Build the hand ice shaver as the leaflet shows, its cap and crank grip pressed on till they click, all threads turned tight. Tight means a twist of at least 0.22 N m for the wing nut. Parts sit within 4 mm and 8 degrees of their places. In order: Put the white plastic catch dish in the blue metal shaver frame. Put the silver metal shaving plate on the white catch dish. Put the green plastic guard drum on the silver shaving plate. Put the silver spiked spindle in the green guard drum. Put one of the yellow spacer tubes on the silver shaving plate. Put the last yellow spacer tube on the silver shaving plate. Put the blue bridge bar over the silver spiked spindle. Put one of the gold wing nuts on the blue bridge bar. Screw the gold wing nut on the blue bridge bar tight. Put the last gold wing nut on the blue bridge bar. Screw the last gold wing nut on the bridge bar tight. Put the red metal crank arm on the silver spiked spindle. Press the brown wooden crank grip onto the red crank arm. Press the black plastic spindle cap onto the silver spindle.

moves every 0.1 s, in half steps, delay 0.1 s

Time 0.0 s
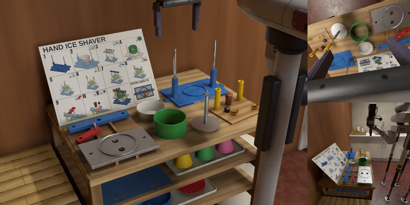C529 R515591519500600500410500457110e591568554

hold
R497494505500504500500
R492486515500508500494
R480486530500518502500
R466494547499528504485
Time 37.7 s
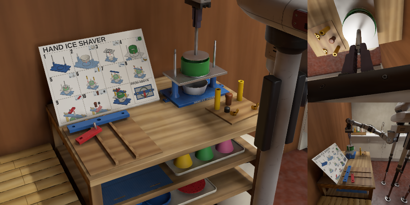C529 R538615612499600500454500589008e606585559

R498508501
R498508500
R500508498
R502508499
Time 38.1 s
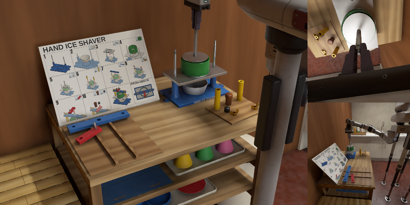C529 R538617612499600501454499589008e606586559

R500508500
R500506500
hold
hold
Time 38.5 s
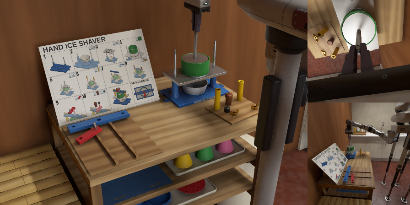C529 R538619612499600500454499589008e607587559

hold
R500506500
R500518500
R500536500e508508500
R498544500e511502497
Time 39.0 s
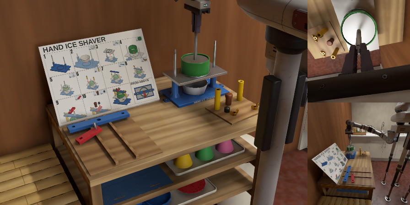C529 R538621612499600500454499589008e607588560

R500538500e509504498
R500526500e504504501
R502518500e503510503
R500512500500500500517e504506501
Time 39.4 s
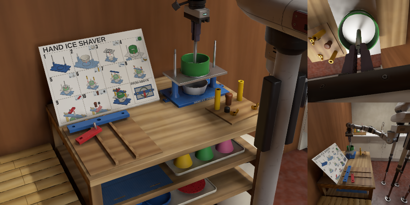C529 R538629612499600500454499589008e609589559

R500506500
hold
R500502500
hold
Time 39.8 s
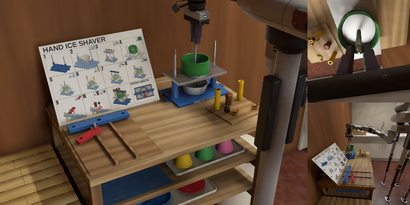C529 R538631612499600500454499589025e609590560

hold
hold
R500488500
R502474499500500500503
R507458496
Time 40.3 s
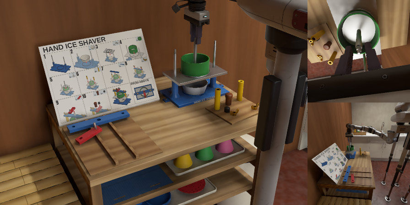C529 R538631612499600500454499589025e609589559

R521454491
R546470478
R572494466500500500504
R592520458
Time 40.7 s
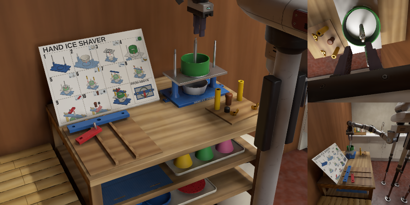C529 R543622610499600501454499589028e613586557

R602540453500500500505
R602558453
R597568455498500500506
R586582459
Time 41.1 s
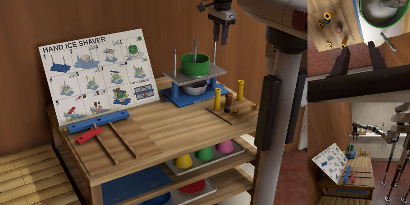C529 R563630600499600501454499589037e635590548

R575590462
R556592472500500498500
R537584482
R518564492
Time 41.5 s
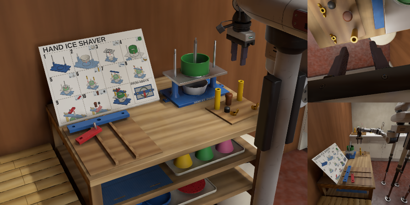C529 R579648593499600501454499589043e650599538

R509540498
R502518499
hold
hold
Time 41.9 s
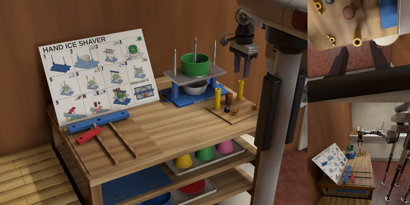C529 R581658591500600500454500589043e652604536

hold
R500516498
R501532496
R501548496
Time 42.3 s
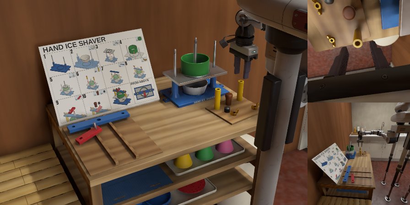C529 R581660591500600500454500589043e652604536

R502554499
R500550500
R500538500
R500522500
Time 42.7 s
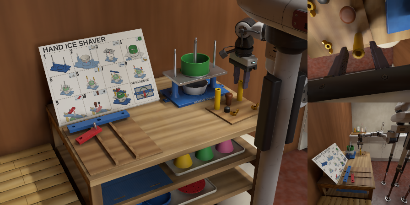C529 R582670591500600500454500589043e653609536

R500508500
hold
R500498500500500500460
R500500500500500500460
R500500500500500500460
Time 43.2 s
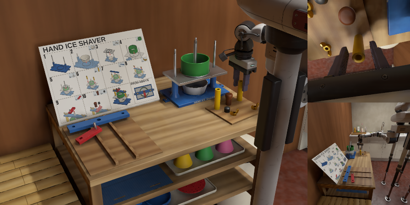C529 R582672591500600500454500589043e653611536

R500500500500500500463
hold
hold
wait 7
R500484500
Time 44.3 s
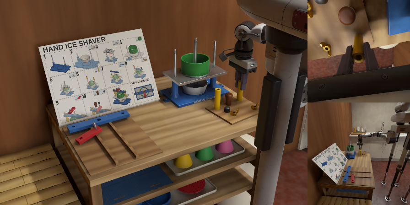C529 R582672591500600500454500589021e653611536

R500466502
R494434509
R486408517
R476388529
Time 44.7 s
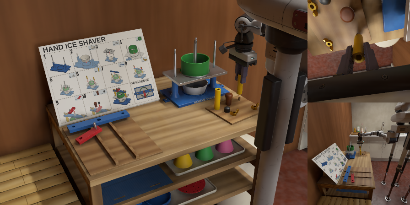C529 R581662592500600501454499589021e653607537

R468380538
R462376546
R458380554500500502500
R454388563
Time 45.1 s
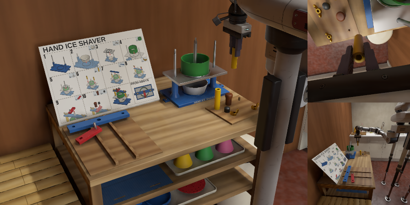C529 R574637601500600500454500589021e644595543

R452400571
R448424578
R450452579
R462482563
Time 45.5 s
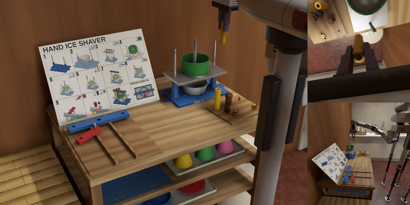C529 R565619614499600500454500589021e626585552

R478502542
R491508520
hold
hold
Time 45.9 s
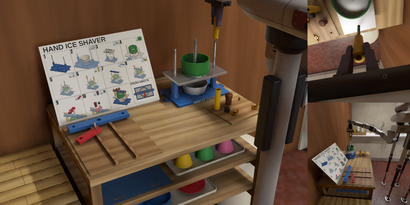C529 R559617623499600501454499589021e614584556

hold
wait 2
R500504500
R500508500
R500510500499500498500
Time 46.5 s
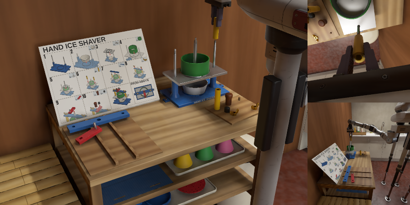C529 R559617623499600501454499589021e614584556

R500512500
R500512500
R500512500
R500510500
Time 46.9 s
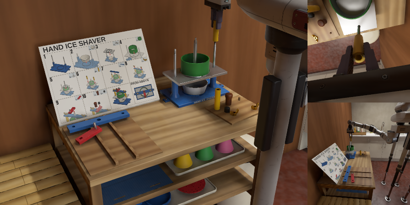C529 R559620623500600500454500589021e614585557

R500508500
hold
hold
hold
R500512500
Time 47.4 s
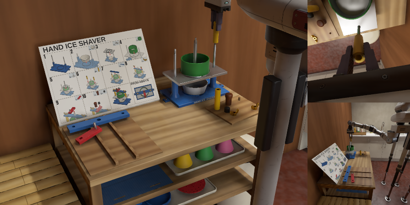C529 R559621623500600500454500589021e615586557

R500526500
R500544500
R498554500
R500562500
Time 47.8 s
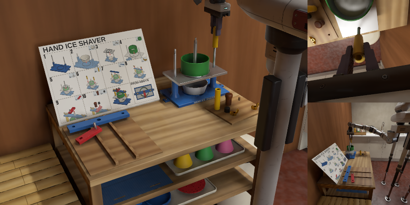C529 R559628623500600500454500589021e616588557

R500564500
R500562500
R500560500
R500550500
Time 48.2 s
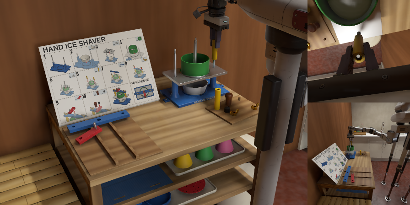C529 R559641624500600500454500589021e619595558

R500538500
R500524500
R500516500502500500515
hold
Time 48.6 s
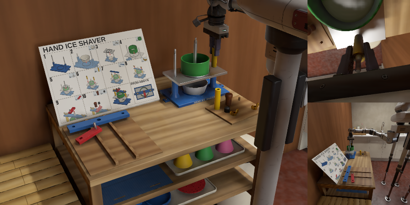C529 R559648623500600500454500589021e620599558

hold
hold
hold
hold
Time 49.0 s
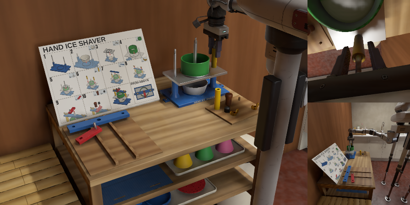C529 R559649623500600501454499589036e621599558

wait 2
R500488500
R500472500500500500503
R500444500
R502422500
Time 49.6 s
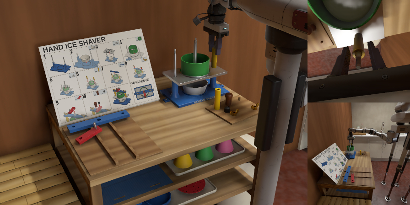C529 R559645623500600501454499589036e620598558

R502408500
R503412497
R506428485
R511446470
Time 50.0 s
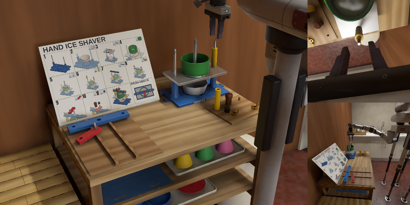C529 R559627623500600501454499589039e618589557

R517464445e542488477
R517484422
R510520408
R501554403498500500505
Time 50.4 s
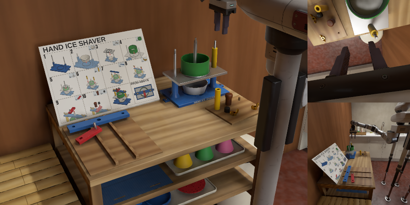C529 R562621610500600501454499589039e625586552

R491580407
R486592414
R482600420
R481600425
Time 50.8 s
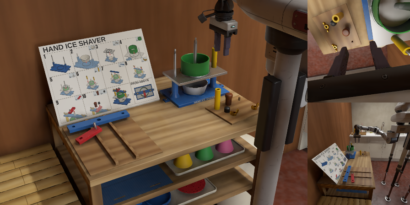C529 R561638591501600501454500589044e637592547

R481590434
R485574441
R490548454
R493526470
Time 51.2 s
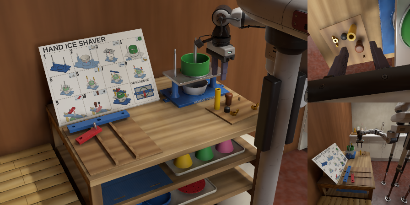C529 R557656577500600500454500589044e641599546

R497510485
R499504496
hold
hold
R500514498
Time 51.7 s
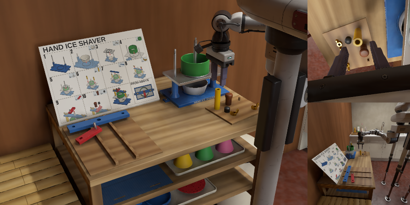C529 R557658575500600500454500589044e642601546

R499532496502500500500
R499548496
R500554498
R500550500
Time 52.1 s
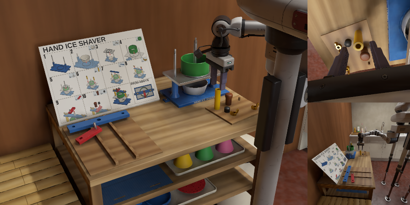C529 R557664574500600500454500589044e642604546

R500540500
R500522500
hold
hold
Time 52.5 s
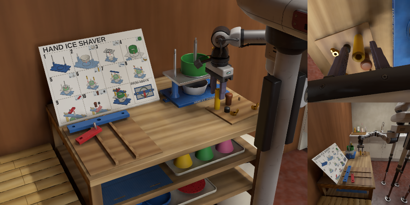C529 R557672574500600500454500589044e642608546

R500500500500500500460
R500500500500500500460
R500500500500500500460
hold
R500500500500500500460
hold
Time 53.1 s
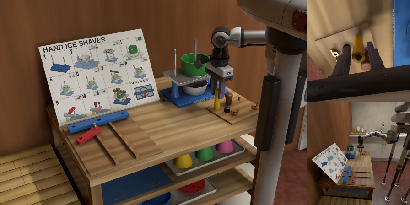C529 R557672574500600500454500589025e642608546

hold
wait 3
R500488500
R498470500
R491444504
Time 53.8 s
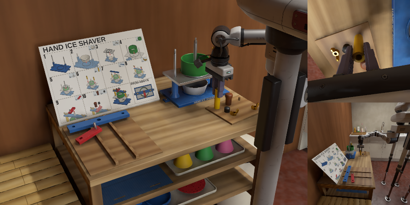C529 R557670574500600500454500589021e642607546

R477424509
R461406515
R447396522
R438392526
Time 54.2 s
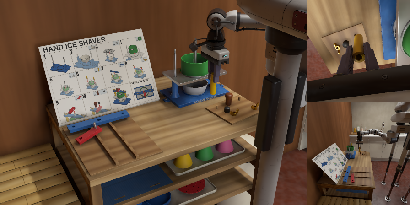C529 R551653576500600501454500589021e638600548

R433396529
R430400535
R429404540
R426412550
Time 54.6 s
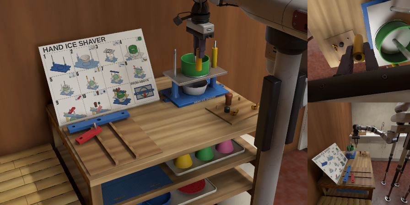C529 R537632583500600500454500589021e623588554

R425422556
R430446561
R440470562
R461490550
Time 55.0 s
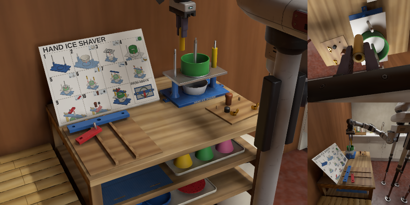C529 R521617595500600500454500589021e603581558

R479504536
R491506519
hold
R500502500
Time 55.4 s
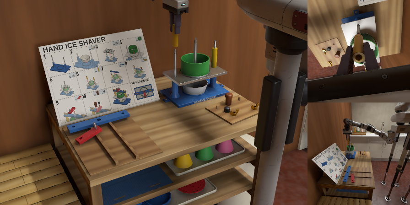C529 R517616601500600501454499589021e594581560

hold
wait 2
R500502500
R500506500500500502500
R500510500
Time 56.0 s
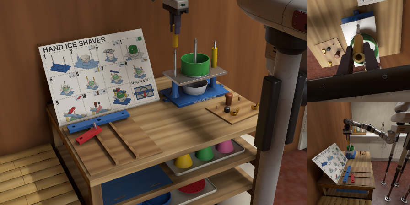C529 R517617601500600501454499589021e594581560

R500510498
R500512498
R500512500
R500512500
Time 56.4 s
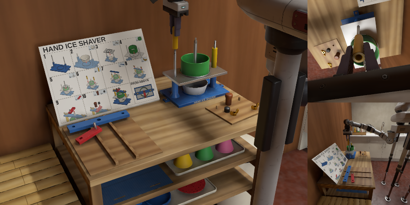C529 R517619601499600501454499589021e595583560

R500510500
R500506500
hold
hold
